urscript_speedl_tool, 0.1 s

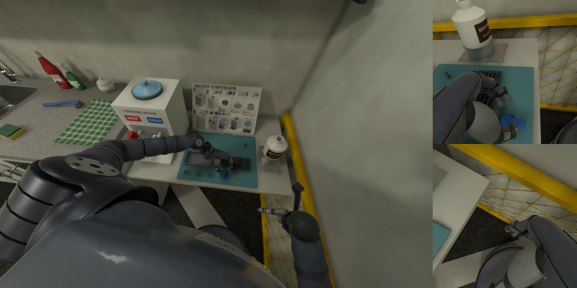R 222 642 122, -49 81 32, 85 53 -4, 96, tips 15 -12 123, 21 106 124, 4 106 125, -13 107 122, -28 104 102. L 44 685 328, 16 88 -44, -93 -1 -36, 35, tips 15 -22 124, 24 -72 125, 6 -71 125, -9 -40 64, -21 -40 57. Base. Head 28 54. Camera 763, 0 81 59, 100 0 0

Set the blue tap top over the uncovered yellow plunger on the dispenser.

speedl(in_tool([0.000, 0.000, 0.000, 0.00, 0.00, 0.00]), a=5) # right
rq_move(0) # right
set_thumb([0.000, 0.000, 0.000]) # right
set_index([0.000, 0.000, 0.000]) # right
set_middle([0.000, 0.000, 0.000]) # right
set_ring([0.000, 0.000, 0.000]) # right
set_little([0.000, 0.000, 0.000]) # right
speedl(in_tool([0.026, 0.004, -0.022, 0.54, -0.01, -1.02]), a=5) # left
rq_move(161) # left
set_thumb([0.000, 0.000, 0.000]) # left
set_index([0.000, 0.000, 0.000]) # left
set_middle([0.000, 0.000, 0.000]) # left
set_ring([0.001, 0.004, 0.010]) # left
set_little([0.000, 0.000, 0.000]) # left
set_base([0.000, 0.000, 0.00])
set_head([0.00, 0.00])
